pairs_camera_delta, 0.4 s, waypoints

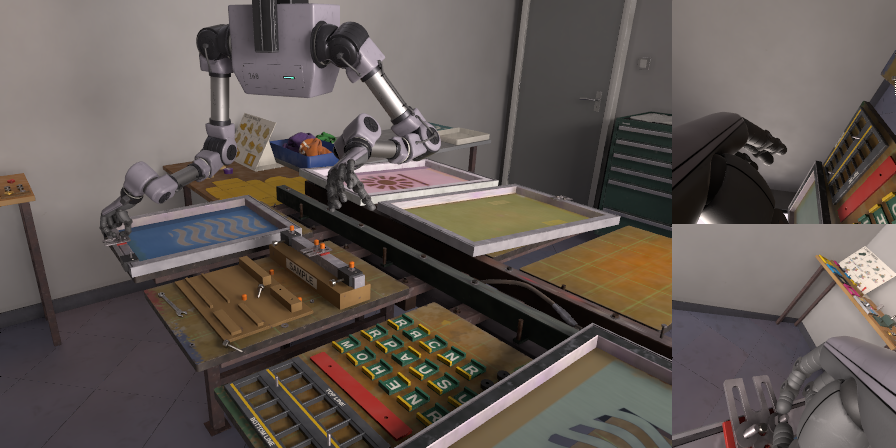R -675 39 1627, 1 93 37, -97 -7 22, 2, tips 15 34 109, 22 56 110, 5 45 64, -12 42 57, -27 39 53. L 38 -42 1164, 30 91 -30, 71 0 70, 96, tips 15 12 123, 26 -105 124, 5 -106 125, -16 -106 122, -40 -102 103. Base. Camera 668, 0 -93 -36

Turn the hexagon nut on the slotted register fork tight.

R: position x=-3 y=+1 z=-1 rotation rx=-0.3 ry=-45.0 rz=-17.7 grip=+4 thumb thumb_x=+0 thumb_y=-3 thumb_z=+0 index index_x=+0 index_y=+4 index_z=+0 middle middle_x=+0 middle_y=-1 middle_z=+2 ring ring_x=+0 ring_y=-1 ring_z=+2 little little_x=+0 little_y=+0 little_z=+1 | L: position x=+0 y=+0 z=+0 | base forward=+0 left=+0 turn_left=+0.0
